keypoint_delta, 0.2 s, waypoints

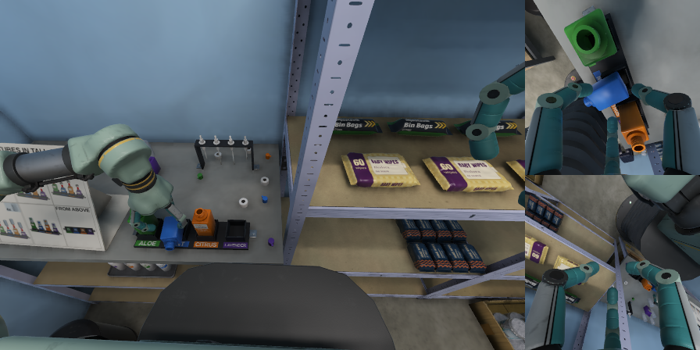R 227 128 118, 0 100 0, -100 0 -5, 45, tips 0 -31 147, 26 15 146, -26 15 146. L -249 485 267, 0 100 0, -10 0 99, 64, tips 0 40 147, 35 -20 147, -35 -20 147. Base. Camera 1443, 0 76 65, 100 0 0

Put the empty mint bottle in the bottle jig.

R501500500503500500494500500i500500500m500500500 L500534499500500494499500503t500500500i500500500m500500500 B500500500
